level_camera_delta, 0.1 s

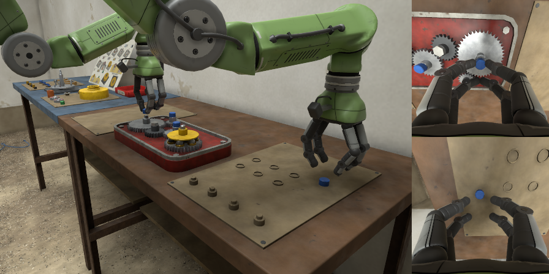R 254 254 577, 0 100 0, -63 0 78, 36, tips 18 -26 146, 18 26 147, -18 25 146, -18 -25 146. L -166 211 891, 0 100 0, -63 0 78, 14, tips 18 15 146, 18 -15 146, -18 -7 143, -18 6 142. Base. Camera 1082, 0 32 95, 100 1 0

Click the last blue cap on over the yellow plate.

R500518500t500500500i500499499m500500500r500500500 L500506499500500500487t500489495i500515493m500506498r500495498 B500500500
